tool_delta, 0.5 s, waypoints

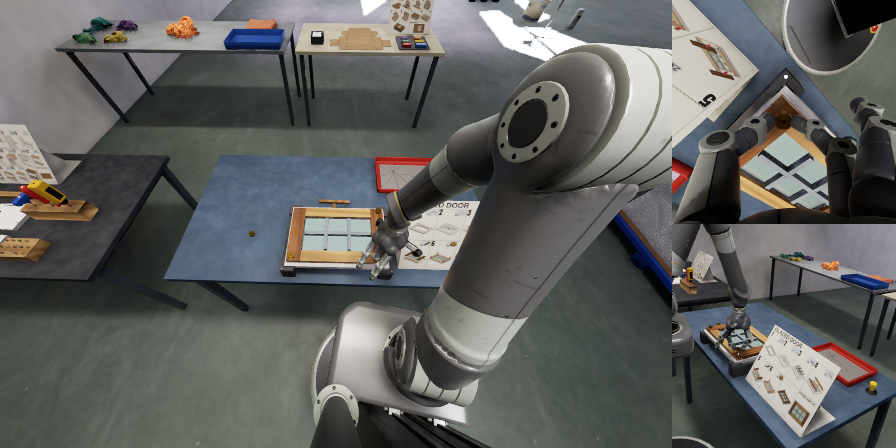R 177 734 350, 1 100 0, -75 0 -66, 19, tips 0 -23 176, 30 95 176, 0 19 178, -30 99 175. Base. Head 11 57. Camera 1680, 0 84 54, 100 0 0

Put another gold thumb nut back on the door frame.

R498499506501499500485t500510496i500500500m500486495r500500500 B500500500 E496502
